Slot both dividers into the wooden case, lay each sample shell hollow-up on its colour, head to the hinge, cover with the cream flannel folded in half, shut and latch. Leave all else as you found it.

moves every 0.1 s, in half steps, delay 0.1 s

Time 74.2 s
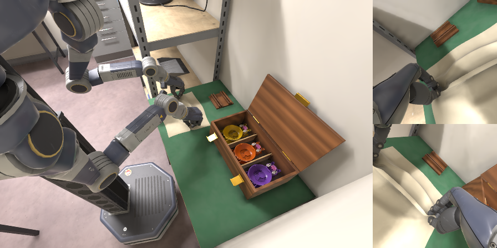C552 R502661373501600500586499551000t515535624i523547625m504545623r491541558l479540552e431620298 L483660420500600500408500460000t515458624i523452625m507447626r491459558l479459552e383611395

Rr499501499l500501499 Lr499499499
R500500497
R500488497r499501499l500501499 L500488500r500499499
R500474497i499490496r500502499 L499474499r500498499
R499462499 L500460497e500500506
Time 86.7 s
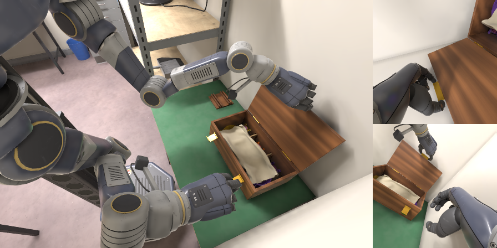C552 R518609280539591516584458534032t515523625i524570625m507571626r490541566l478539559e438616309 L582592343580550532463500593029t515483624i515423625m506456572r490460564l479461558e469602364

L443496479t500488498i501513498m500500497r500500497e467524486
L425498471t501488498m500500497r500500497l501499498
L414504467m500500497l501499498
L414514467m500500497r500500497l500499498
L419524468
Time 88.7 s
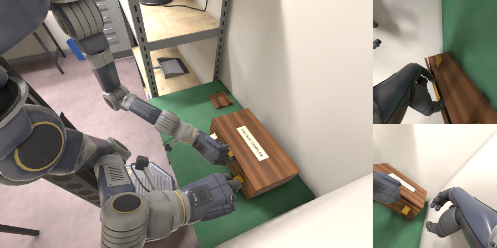C552 R518609280539591516584458534032t515523625i524570625m507571626r490541566l478539559e438617309 L532638323581550532463500593029t515483624i514423625m506455562r490457556l478458551e423623380

hold
Lt500490499i502512499
L494496500t500495500i501505500
L493496499t500501500i500499500
L491496498
L480490496t500502500i500499500
L469494496t500497500i500503500m500501512r500503510l501503508
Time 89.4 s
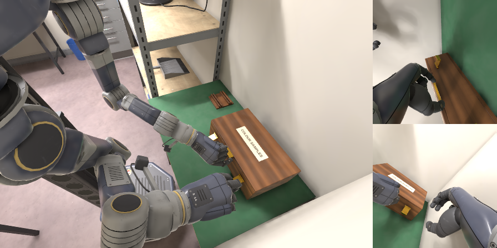C552 R518609280539591516584458534032t515523625i524570625m507571626r490541566l478539559e438617309 L529637322581550532463500593031t515484624i515421625m506455562r490457556l478458551e422623381

L466528508t500490499i501510499m500501510r500503509l501503507
L472560523t501482497i502517497m500500505r500501504l501502504
L471570541t500499500i500502500m500500503r500500503l500501503
L472558553t501492499i501509499m500500501r500500501l500500501
L475526555t499507502i499495502m500500502r500500502l500500502
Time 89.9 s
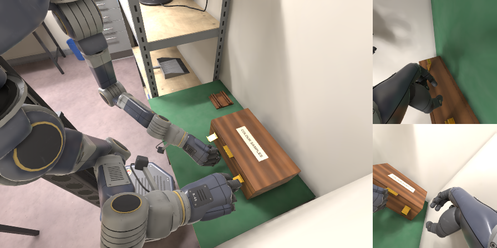C552 R518609280539591516584458534032t515523625i524570625m507571626r490541566l478539559e438617309 L521650330580550532463500593015t515474624i516431625m506457573r490460565l479461559e414622390

L481490552i499497501m500500502r500500501
L492462533
L502448513
L513448506t499502500
L522458509
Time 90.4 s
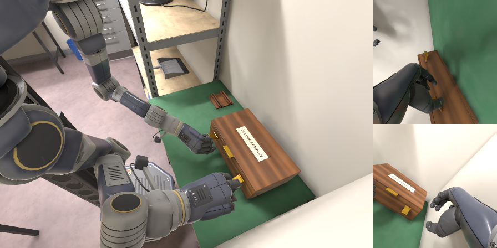C552 R517609280539591515584458534032t515523625i524570625m507571626r490541566l478539559e438617309 L520643337580550532463501593020t516478625i515429626m507457575r490460566l479461560e410621393

L522472509
L519486509
hold
L499500499
L483506483
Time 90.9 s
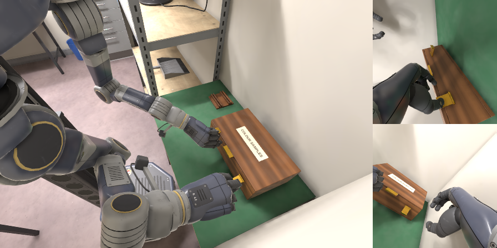C552 R518609280539591516584458534032t515523625i524570625m507571626r490541566l478539559e438617309 L524638339580550532463500593021t515479625i515428626m507457575r490460566l479461560e412622390

L475516465t500499500
L489534437
L512548411
L528550399
L535546400
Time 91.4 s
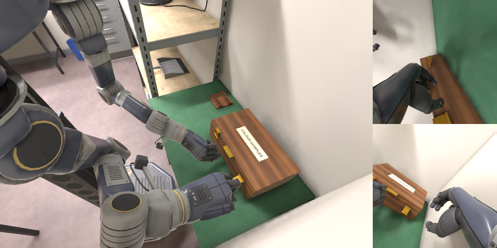C552 R517609280539591515584458534032t515523625i524570625m507571626r490541566l478539559e438617309 L524646323580550532463500593021t515478625i515428626m507457575r490460566l479461560e420623383

L535526409e554494427
L531502423
L520472453
L512448487
L513440503
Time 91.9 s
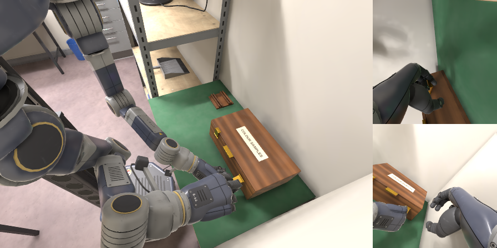C552 R518609279539591516584458534032t515523625i524570625m507571626r490541566l478539559e438617309 L532646304580550532463500593020t515478625i515429626m507457575r490460566l479461560e430621370

L519448512
L523466513
L522482511
L513492506i500499499
hold
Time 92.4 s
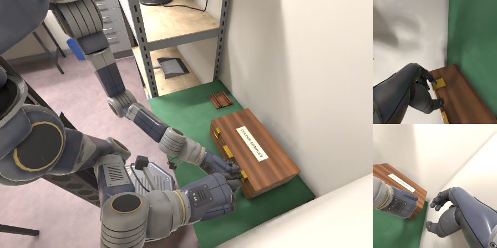C552 R518609280539591516584458534032t515523625i524570625m507571626r490541566l478539559e438617309 L538638306580550532463500593020t515478625i515429626m507457575r490460566l479461560e433620368

Li500499500
L497500503
L494500500
L480500496
L461492492t500503500i500498500
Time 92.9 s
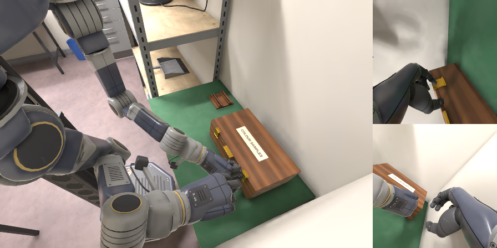C552 R518609280539591516584458534032t515523625i524570625m507571626r490541566l478539559e438617309 L536638306580550532463500593021t515478625i515428625m506457575r490460566l479461560e432620369

L448466510
L445440535t500504500i500497500
L446430549t500505500i500496500
L452428551t500503500
L463442542t500504500i500496500
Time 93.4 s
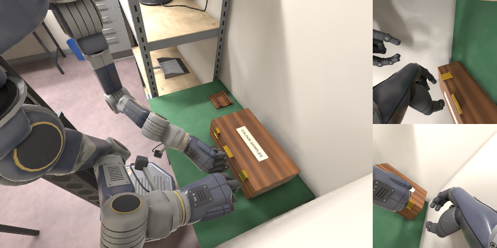C552 R517609280539591516584458534032t515523625i524570625m507571626r490541566l478539559e438617309 L523624315581550531463501593029t515483625i515423625m506457575r490460566l479461560e425622377

L475462528
L488480513
hold
hold
hold
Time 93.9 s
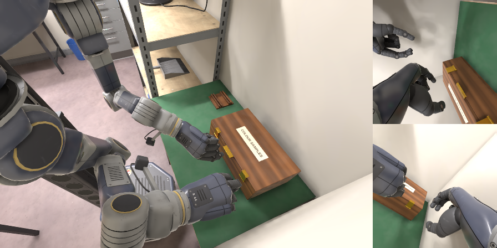C552 R518609280539591516584458534032t515523625i524570625m507571626r490541566l478539559e438617309 L520618318580550532463500593032t515486625i515421625m506457575r490460566l479461560e424623379

hold
hold
hold
hold
hold
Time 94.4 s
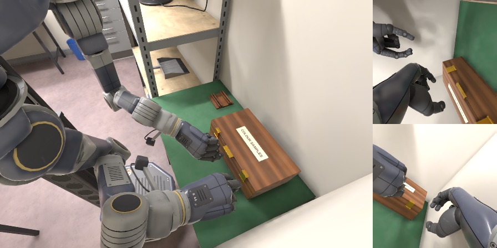C552 R518609280539591516584458534032t515523625i524570625m507571626r490541566l478539559e438617309 L520618318580550532463500593032t515486625i515421625m506457575r490460566l479461560e424622379

hold
hold
hold
hold
hold
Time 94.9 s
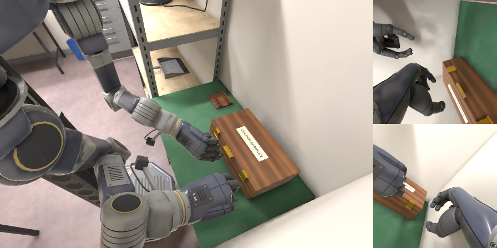C552 R518609280539591516584458534032t515523625i524570625m507571626r490541566l478539559e438617309 L520618318580550532463500593032t515486625i515421625m506457575r490460566l479461560e424622379

done
